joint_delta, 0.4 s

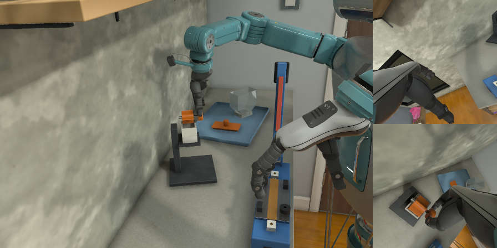R joints 120 23 -98 80 101 -100 142, 553 -118 215, -4 45 -89, 5 -89 -45, 12, tips 16 28 124, 17 66 125, 6 45 62. L joints 81 84 -27 126 90 -98 39, 407 375 316, 0 0 -100, -100 0 0, 96, tips 15 12 123, 21 -106 124, 4 -106 125. Torso joints 233. Base. Camera 543 755 619, 5 -89 -45, -100 -2 -7

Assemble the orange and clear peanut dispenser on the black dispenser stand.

R490505497512493509512488t502519494i502481493m500500500 L500501500500500500500500
